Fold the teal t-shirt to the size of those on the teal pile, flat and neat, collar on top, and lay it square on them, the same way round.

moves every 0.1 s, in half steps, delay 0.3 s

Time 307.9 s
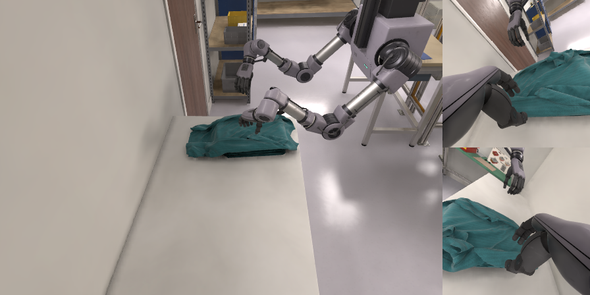C543 R520713595495599487462485409044t515517625i523576625m505576625r487576621l466577609e601704617 L522713512495599513543514411044t515482624i523424625m505423625r487424622l466423609e604703495

B457500498
B470500499
hold
hold
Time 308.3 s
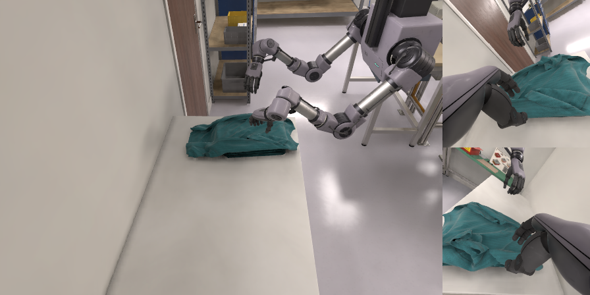C543 R535713596495599487462486409044t515517625i523576625m505576625r487576621l466577609e616704618 L537713513495599513542514410044t515482624i523424625m505423625r487424622l466423609e618703495

hold
hold
hold
hold
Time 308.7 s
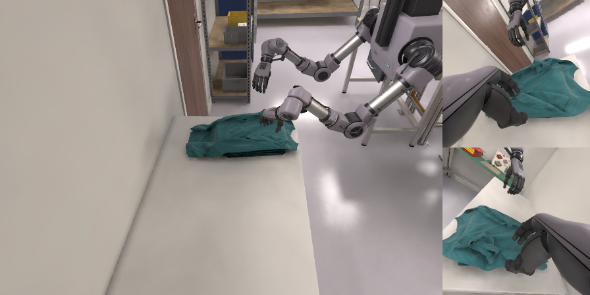C543 R543713596494599486462485409044t515517625i523576625m505576625r487576621l466577609e624704618 L545713513494599513542514410044t515482624i523424625m505423625r487424622l466423609e626703496

hold
R503502495500496500500t500499500i500501500m500501500r500501500l500501500 L496502507t500501500i500499500m500499500r500499500l500499500
R508504489500494500500 L493506514
R509506482503492499500 L487508520498502499500
